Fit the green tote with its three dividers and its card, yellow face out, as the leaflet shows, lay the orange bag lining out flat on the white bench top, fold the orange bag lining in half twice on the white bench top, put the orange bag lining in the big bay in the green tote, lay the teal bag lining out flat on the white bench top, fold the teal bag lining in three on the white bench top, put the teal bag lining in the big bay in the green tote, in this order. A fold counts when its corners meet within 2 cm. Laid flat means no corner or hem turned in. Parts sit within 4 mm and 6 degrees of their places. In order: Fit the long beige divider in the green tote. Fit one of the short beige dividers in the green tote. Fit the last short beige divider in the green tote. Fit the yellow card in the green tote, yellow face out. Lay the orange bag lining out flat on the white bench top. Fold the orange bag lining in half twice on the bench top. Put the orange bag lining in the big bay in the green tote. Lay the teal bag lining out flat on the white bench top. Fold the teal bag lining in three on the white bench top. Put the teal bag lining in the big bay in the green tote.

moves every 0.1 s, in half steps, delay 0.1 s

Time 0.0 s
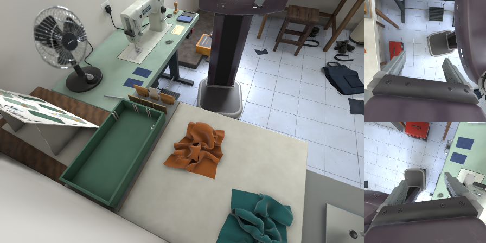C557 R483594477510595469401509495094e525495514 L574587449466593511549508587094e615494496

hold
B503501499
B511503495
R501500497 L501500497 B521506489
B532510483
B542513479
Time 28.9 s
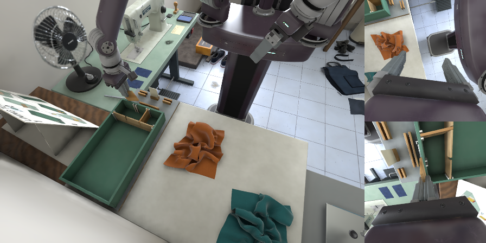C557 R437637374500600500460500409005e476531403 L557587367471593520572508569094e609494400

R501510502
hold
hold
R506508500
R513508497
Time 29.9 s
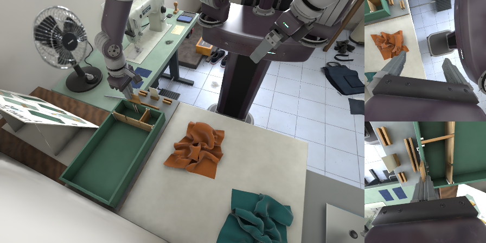C557 R441639372500600500460500409005e478531402 L556587367471593520572508569094e609494400

hold
hold
hold
R503488500500492500505
R502478496500482500500
R499480490500462500500
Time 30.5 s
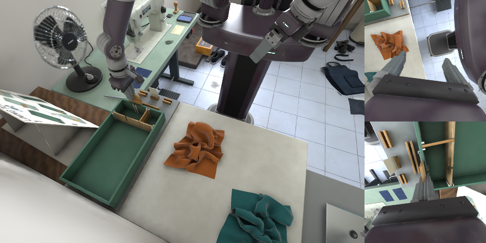C557 R442638372500600500463500407005e479530402 L556587367471593520572508569094e609494400

R498490486500442500500
R499496483500432500500
R497498481500432500500
R497500481501434502500
R496500483501432502500
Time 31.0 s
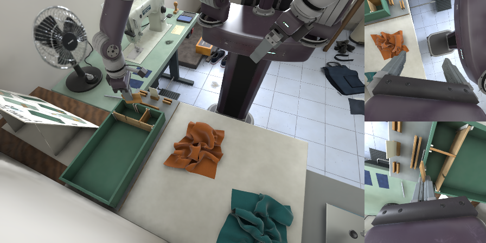C557 R441636367500600500516500401004e479531400 L556587367471593520572508569094e609494401

R497500484500432500500
R497498484498432501500
R497498481498432501500
R497500481500432500500
R499500483500432500500
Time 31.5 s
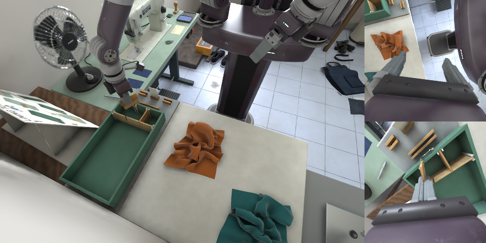C557 R440637363500600500571500430004e479534397 L556587367471593520572508569094e609494401

R497498484500436500500
R499498490500460500500
hold
hold
hold
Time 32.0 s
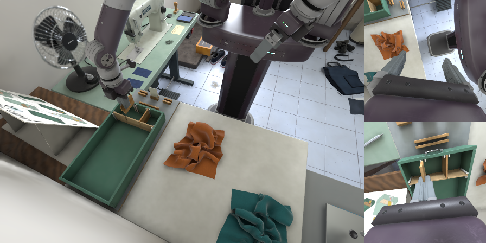C557 R439637360500600500592500460004e478536396 L556587367471593520572508569094e609494401

hold
R503504500498500501500
R503512500498498501500
R503520500
R503526500
R503530500
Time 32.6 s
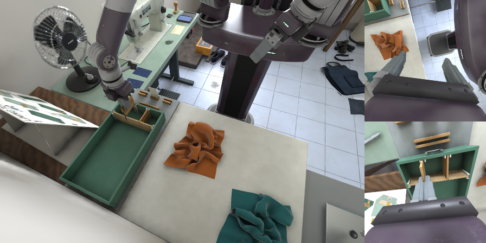C557 R439640359500600499592500460004e478538395 L556587367471593520572508569094e609494401

R503532503
R501528502
R503526503
R503516503
hold
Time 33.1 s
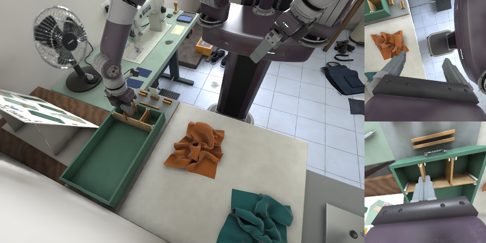C557 R439648359499600499592500460004e476543394 L556587367471593520572508569094e609494401

hold
hold
R503512503
R503528503
R503528503
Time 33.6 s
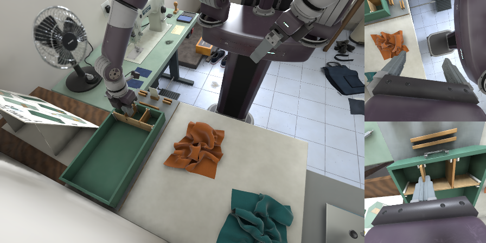C557 R439651359500600500592500460004e475545393 L556587367471593520572508569094e609494401

R503518503
R503510503
hold
hold
R503508503499500498517
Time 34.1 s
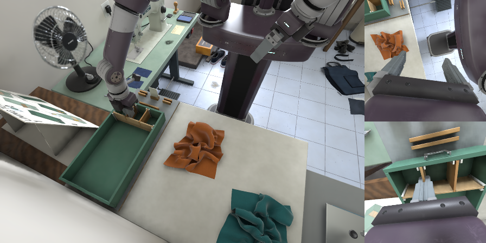C557 R439653359499600500592500460004e475546393 L557587367471593520572508569094e609494400

R503500503
R501468502
R503428503498496501500
R514428517501478502500
R526450531501458502500
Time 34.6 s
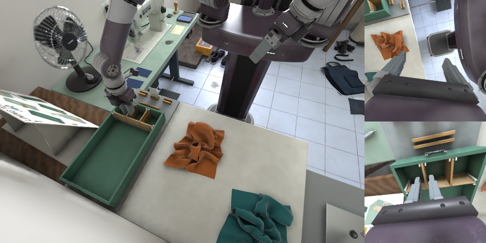C557 R440643361500600499594500466021e478538395 L556587367471593520572508569094e609494401

R532472541500440500500
R534484547502430499500
R537488550503426500500
R538488552503426500500
R540490550503426500500
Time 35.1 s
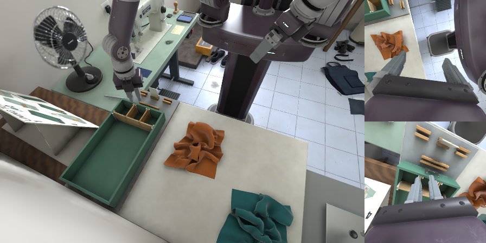C557 R449639372500600499596501527021e482528402 L556587367471593520572507569094e609494400

R540490550502426499500
R538490552502424499500
R538490552503426500500
R538490552501426502500
R537490547500430500500
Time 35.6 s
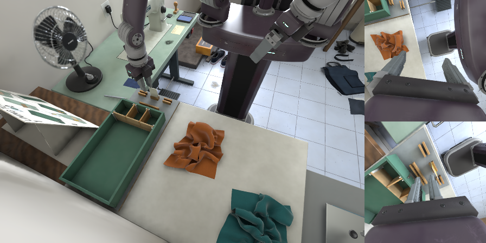C557 R458637385499600500558500582021e487520409 L556587367471593520572507569094e609494400

R523492530502456499500
R510496512502484499500
hold
hold
R500526500500500500500
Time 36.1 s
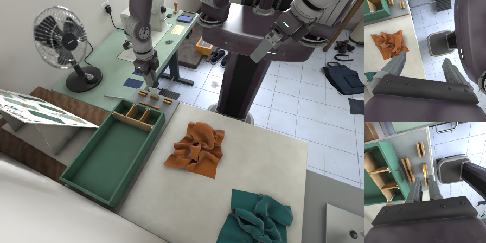C557 R461636389500600500540500592021e489518411 L556587367471593520572508569094e609494400

R503552500
R503560500
R501550502
R501530502
hold
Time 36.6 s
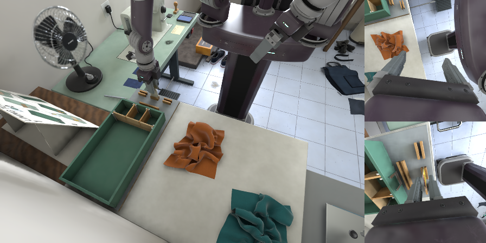C557 R461649389500600500540499592021e483527406 L556587367471593520572508569094e609494400

hold
R503496503500500500495
R501498502
hold
R503498500498500501495
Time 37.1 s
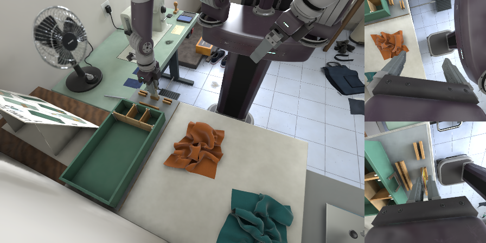C557 R461649389500600500540499592016e483527406 L556587367471593520572508569094e609494400

hold
R501498502500500500497
R501498502
R501498502500500500497
hold
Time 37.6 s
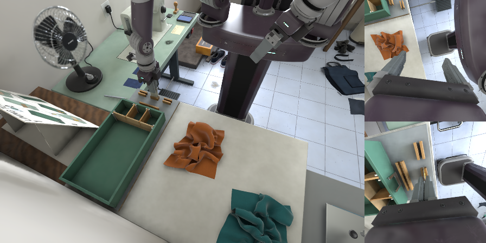C557 R461649389500600500540500592001e483527406 L556587367471593520572508569094e609494400

hold
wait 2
R503474503
R503446503
R504424502
R502418499
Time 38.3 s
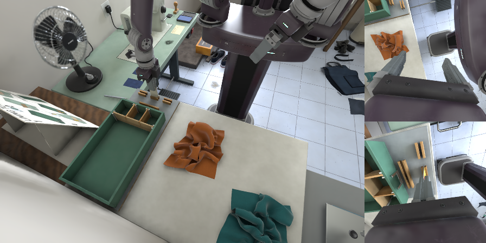C557 R461642389500600500540500592001e487520410 L556587367471593520572507569094e609494401

R493432482
R485456463
R475480442
R468496430500498500500
R467504426
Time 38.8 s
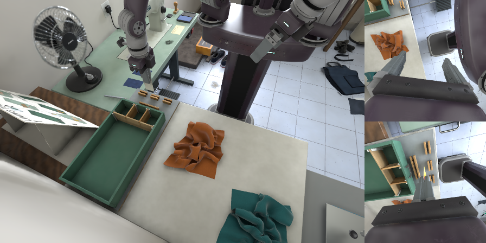C557 R457629380500600500540500592001e489518408 L556587367471593520572508569094e609494400

R472504432
R482502457
hold
hold
hold
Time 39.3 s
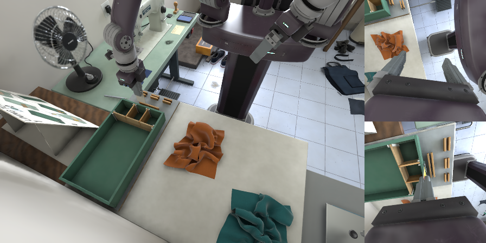C557 R452630369500600500539500592001e487523402 L556587367471593520572508569094e609494401

R498502504495500491500
R494506508492502481500
R492512509489502478500
R495516507492500481500
R497512500494500490500
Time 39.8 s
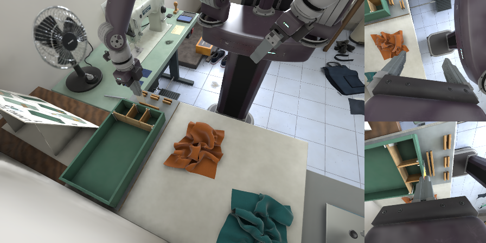C557 R451632370512599494540500592001e481527404 L556587367471593520572508569094e609494400

R499508496497500497500
R503508497
R503510500
R498506501
R495502504
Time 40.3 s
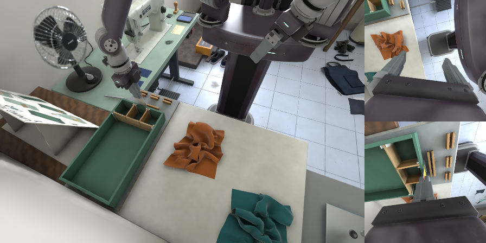C557 R450635370516599493540500592001e479529403 L556587367471593520572508569094e609494401

R497506503502500506500
R503510500505500512500
R510514499508500519500
R513518497511500522500
R512518498507500515500
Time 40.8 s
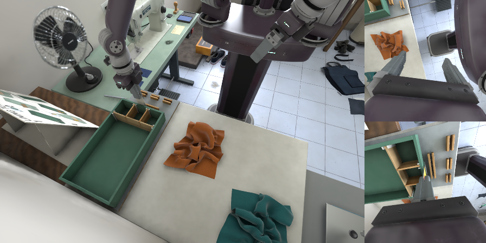C557 R451636369505600497540500592001e483527401 L557587367471593520572508569094e609494400

R506514500
hold
hold
R503510500501500502500
R503508500
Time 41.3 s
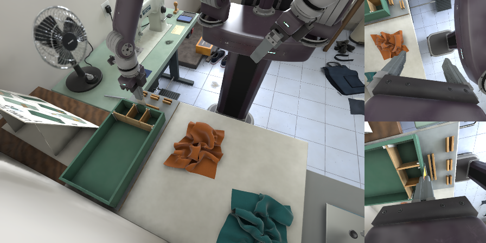C557 R451636369500600499540500592001e484527400 L557587367471593520572508569094e609494400

hold
R503508500500500500500
R504508502
R505508506
hold
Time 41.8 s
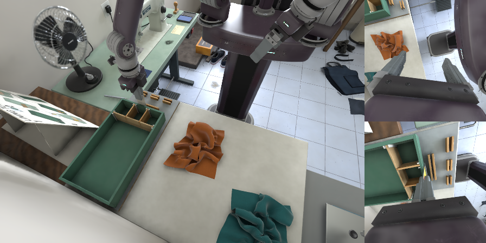C557 R452636369500600500540500592001e485527400 L556587367471593520572508569094e609494400

hold
R504510502
R504512502
hold
hold
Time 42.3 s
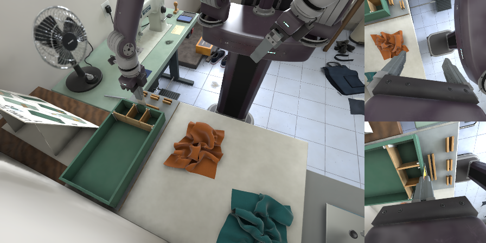C557 R452636369499600499540501592001e485527400 L557587367471593520572508569094e609494400

hold
R504498502
R504482502
R501468502
R501462502
R503474503
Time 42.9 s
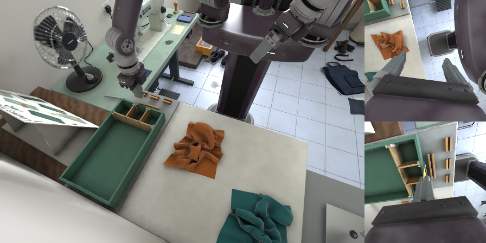C557 R452632369500600500540500592001e486524402 L556587367471593520572508569094e609494401

hold
hold
hold
hold
R500504503495500488500
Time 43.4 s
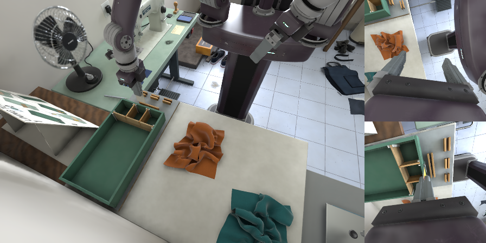C557 R452631369500600500540500592001e487523402 L556587367471593520572508569094e609494400

R498510504491500476500
R494516505488500473500
R493518504489500478500
R494514500494500487500
R497510497
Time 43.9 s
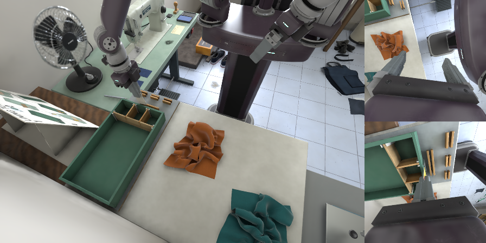C557 R450635369518598492540500592001e478529404 L556587367471593520572508569094e609494400

R502508499
R503510500
R497506503
R490502506
hold
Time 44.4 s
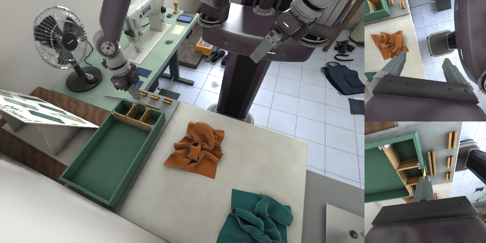C557 R449637369519598492540500592001e477531403 L556587367471593520572508569094e609494401

hold
hold
R501500502503500510500
R504502499507500520500
R507504499509500524500
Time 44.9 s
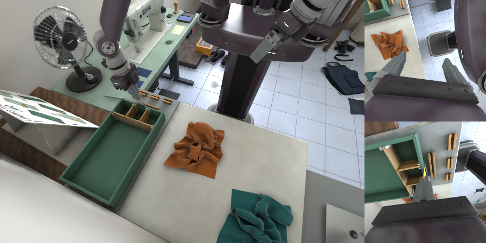C557 R449637369513599494540500592001e479530403 L556587367471593520572508569094e609494400

R509506498508500519500
R509510498507500515500
R509510498505500512500
R507506499502500509500
hold
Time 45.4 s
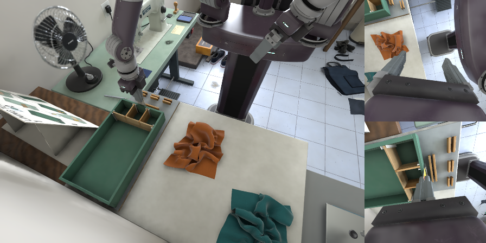C557 R451640369500600500540500592001e483529399 L556587367471593520572508569094e609494400

hold
hold
R503518503
R504534502
R504534502501500502500
R503520500
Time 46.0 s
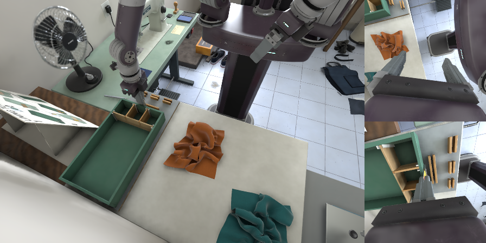C557 R451644369500600500540500592001e482533398 L556587367471593520572508569094e609494400

R503508500
hold
hold
hold
R501500502499500498520 L529524457473532489489
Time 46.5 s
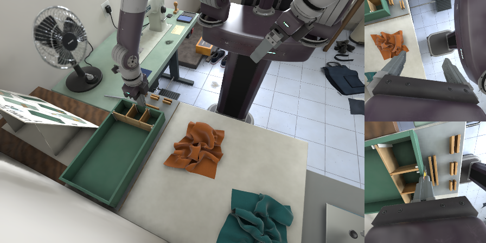C557 R451646369499600501540500592001e482533397 L556587367471593520572508569094e609494400

R503494503 L554546412445566478477
R503476500 L550546398438586479500
R503454500 L531536406441594482488
R504446502 L505526422448598488500
R497446497498494504496 L484518438454602492489
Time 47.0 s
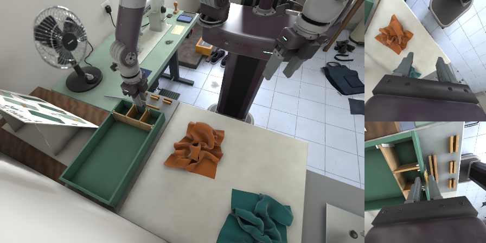C557 R451640368500600500540500592021e484528400 L565597346487599489599514506059e605496394

R474454467482468523500 L468510443455604493500
R454462439467442541496 L463502447455600493488
R457470442469442541500 L472500458461578494500
R471476462480458535500e507486505 L483500470468554493500
R478480471485466531500 L486500478474542493500
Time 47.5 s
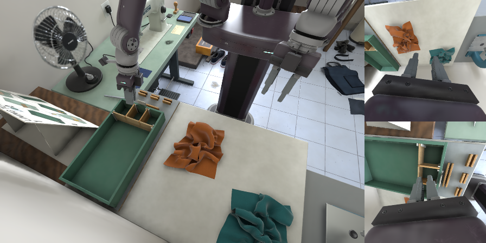C557 R443630358479595478503523597013e488522403 L558599332476592468572495430036e601497390

R480482473487468532500 L486502480476540494500
R481482474489468533497e497492497 L485504479476540494489e496506493
R485474476490466535500e503490500 L486502478472542492500e495514494
R485466479494464539500e506488500 L487500475470544489500e497516497
R486462480494464542500 L488500476467546486500
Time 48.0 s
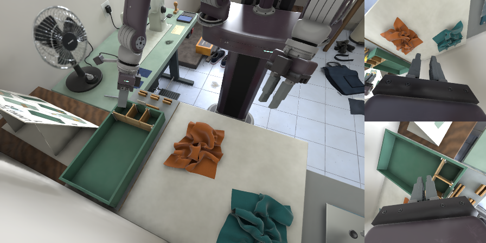C557 R438625351462583460467528590010e489520403 L553600326469585458540471413025e600499388

R491468484496470535500 L489500481473540489500
R498480491498484520500 L495500491485520494500
hold
L501498502497500500500
hold
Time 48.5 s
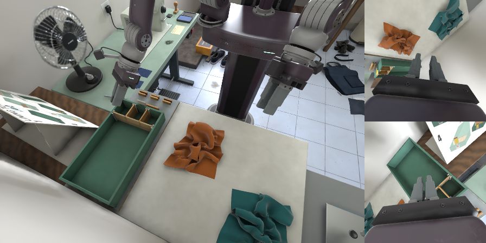C557 R436620348453574451447520582010e490519403 L551600323464580453518456412025e601503389

L503498503500500500500
R501498502
hold
Re518522521
Re526530531 Le499498498
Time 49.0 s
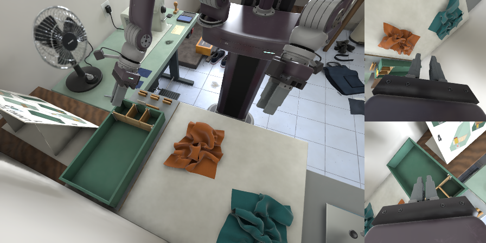C557 R436620348453574452447520582010e491520405 L551600323464580452518456412025e601503389

hold
hold
hold
Re531542534
hold
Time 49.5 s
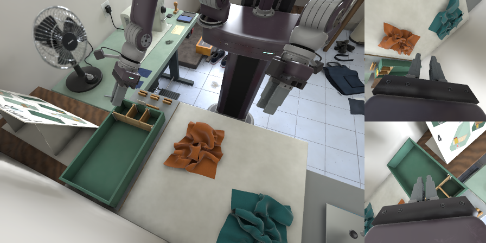C557 R436620348453574452447520582010e495525409 L551600323464580452518456412025e600503389

R505496506498498501500
R505496503498498501503 L503498503498500501488
R502492499502492509500 L498500494492510496500e496500495
R502486499504484517495 L494498490485520492500e491496489
R504482499505480525500 L494498490480524488500e490496488
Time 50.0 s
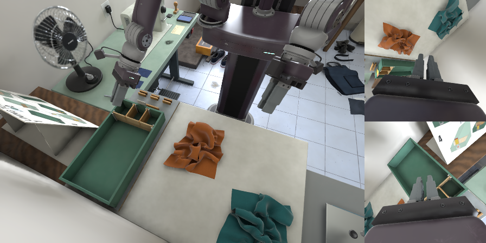C557 R436619348452572450442517580011e498527412 L550600322463579451513452413013e600503388

R506482500505478525500 L495498491480524488500
R507482499505478525500 L496498493480524488500
R504480499505478525500 L495496491480526488500
R520478493504468530500 L494498487472536482487
R560474478505446540503e546530542 L489500481456554469500e495506491
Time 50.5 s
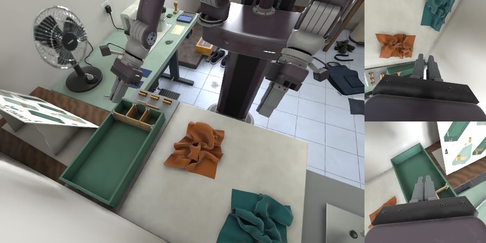C557 R437615347449563442425499566006e502530417 L548600319460574446487437423013e598504385

R599478469504428539494e529498525 L489504478443568457500e486518480
R627490471500422521500 L493510482438574448500e485520479
R639504482500426503500 L492516491438574445500
R641518499504432492500 L487522503440576444500
R638526518508436485500 L480526517444578445500
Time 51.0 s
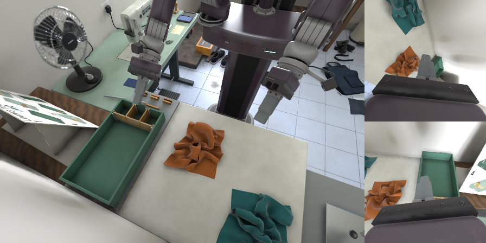C557 R465612341479556420403480511000e507526420 L546603315453563438426433488000e595509380

R635530536513440481500 L471530534448584450500
R628534552517444480500 L466536552453590456500
R619538567524446482500 L462544573458596462500
R592532563522458486500 L466554594463598466500
R548516538514478491500 L478562610467600470500
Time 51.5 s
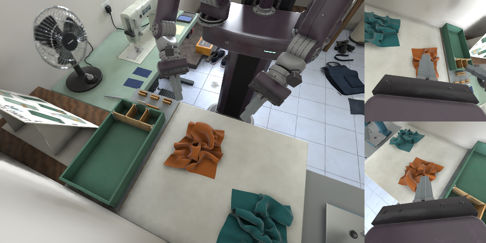C557 R498621353526567430408496461000e505522419 L537613327435561455433480571000e591515375

R516504513 L492554599475584477500
L499528555490546488500
L501508517499516496500
hold
L503498503
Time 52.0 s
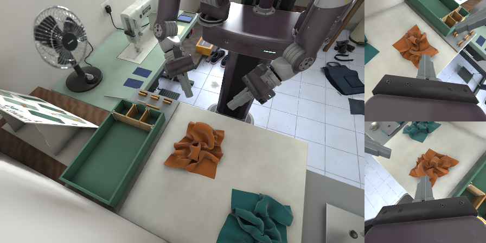C557 R501622356532569435410500456000e505522418 L535622342428566479472500596000e590518372

R501500502 L503500503
R501512502e498516501 L501512502e495512494
R501528502e496530498 L501528502e491526489
R501532502e495532497 L501532502e494532492
R501528502e496528498 L500528500e497530497
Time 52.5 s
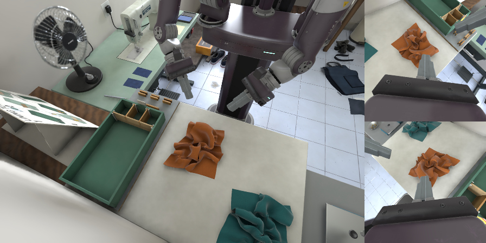C557 R501627356532568435410500456000e504527418 L535626343428567479472500596000e589522371

R503524503e498526501 L501524502e500528500
R503522503e498526501 L503522503e500526503
R501522502e498526501 L503522503e498526501
R501524502e498528501 L501524502e499526498
R501524502e498528501 L500524500e500526500
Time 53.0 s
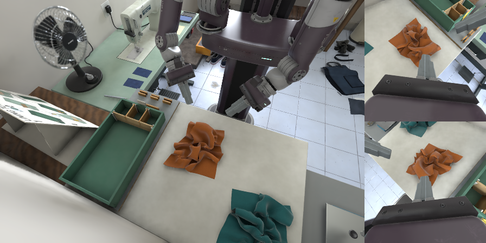C557 R501633356532568435410500456000e504533418 L535633343428567479472500596000e589529371

R501522502e498526501 L500522500e501526502
R501526502e497528500 L501524502e500528500
R501524502e497528500 L503524503e500528500
R501524502e498528501 L503526503e499528498
R501524502e498526501 L501524502e500526500
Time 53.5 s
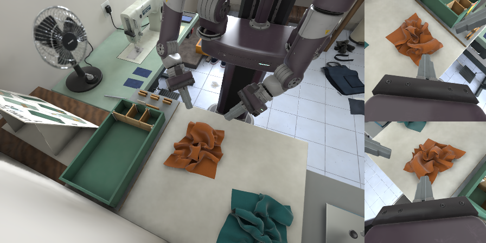C557 R501640356532568435410500456000e504540418 L535640343428566479472500596000e589536371

R501524502e498526501 L501524502e500526500
R501522502e498526501 L501522502e500526500
R501518502e500522503 L501518502e501522502
Re502516506 Le504514507
Re504508505 L501502502e504506507
